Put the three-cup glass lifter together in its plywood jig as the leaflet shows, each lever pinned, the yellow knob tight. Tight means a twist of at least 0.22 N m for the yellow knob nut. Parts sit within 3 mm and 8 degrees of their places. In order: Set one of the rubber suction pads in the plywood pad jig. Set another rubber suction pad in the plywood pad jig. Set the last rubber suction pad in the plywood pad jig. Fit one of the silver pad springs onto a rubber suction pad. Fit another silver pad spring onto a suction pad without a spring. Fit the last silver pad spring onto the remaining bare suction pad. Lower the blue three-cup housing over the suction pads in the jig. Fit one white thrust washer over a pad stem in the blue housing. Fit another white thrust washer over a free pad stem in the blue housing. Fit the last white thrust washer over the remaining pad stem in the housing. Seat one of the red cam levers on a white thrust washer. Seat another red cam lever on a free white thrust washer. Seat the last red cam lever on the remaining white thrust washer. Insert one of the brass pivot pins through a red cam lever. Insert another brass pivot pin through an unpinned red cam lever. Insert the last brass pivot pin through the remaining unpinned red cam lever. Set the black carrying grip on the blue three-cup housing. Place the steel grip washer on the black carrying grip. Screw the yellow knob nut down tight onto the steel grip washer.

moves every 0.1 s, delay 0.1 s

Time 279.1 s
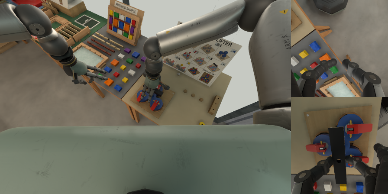C564 R508644332505600506444508417020t500480644i523577645m500518646r477587642e568533325 L419622332500600500405500470010t500515645i523398629m500487646r477398629e367527286

R500505499
R501504499
R502504499
R502504499
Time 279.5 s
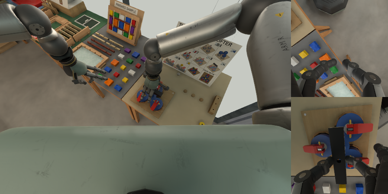C564 R508646332504600505444506417020t500480644i523577645m500518646r477587642e567535325 L418622332500600500405500470010t500515645i523398629m500487646r477398629e367527286

R501504499
R500504498
R500504498
R501504499
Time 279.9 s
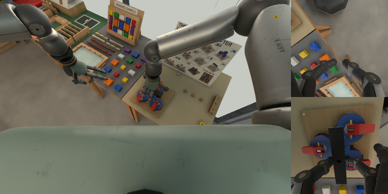C564 R508648332504600505444506417020t500480644i523577645m500518646r477587642e567537326 L418622332500600500405500470010t500515645i523398629m500487646r477398629e366527286

R501505499
R501505499
R501504499
R501504499
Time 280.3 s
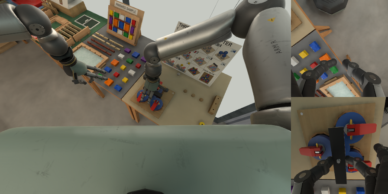C564 R508651332504600505444506417020t500480644i523577645m500518646r477587642e567539326 L419622332500600500405500470010t500515645i523398629m500487646r477398629e367527286

R501504499
R501504499
R501504498
R501505498
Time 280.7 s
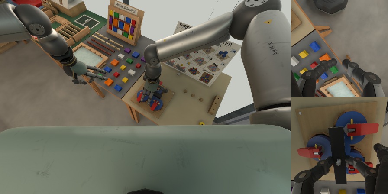C564 R508653332504600505444506417020t500480644i523577645m500518646r477587642e566540326 L419622332500600500405500470010t500515645i523398629m500487646r477398629e367527286

R501504499
R501503499
R501502498
hold
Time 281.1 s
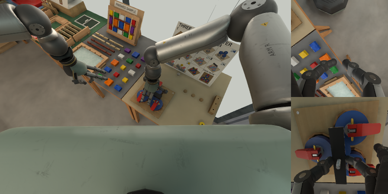C564 R508655332504600505444506417020t500480644i523577645m500518646r477587642e566542326 L418622332500600500405500470010t500515645i523398629m500487646r477398629e367527286

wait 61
Rt500515495m500475489
Rt500504499m500492498r500501500
Rt500499500m500501500
hold
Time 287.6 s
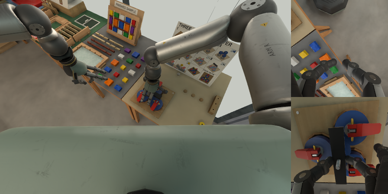C564 R508655332504600505444506417021t500480644i523577645m500518646r477587642e566542326 L419622332500600500405500470010t500515645i523398629m500487646r477398629e367527286

hold
Rt500499500m500501500r500498501
Rt500497500i500502499m500503500r500499501
Rt500496500m500505500
